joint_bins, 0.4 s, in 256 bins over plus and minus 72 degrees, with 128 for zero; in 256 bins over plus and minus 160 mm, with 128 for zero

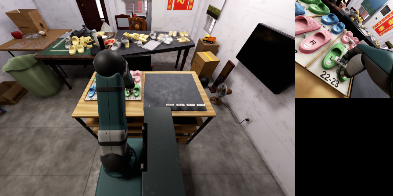R joints 89 32 115 -5 0, 84 -551 64, 0 -1 -100, 1 -100 1, 27, tips 15 26 124, 21 67 125, 5 68 125. Torso joints 599. Base. Head -90 50. Camera -60 97 747, 0 -64 -77, -100 0 0

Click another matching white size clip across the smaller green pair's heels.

128 131 127 126 128 72 128 128 128 128 128 128 127 128 128 128 128 128 128 128 128
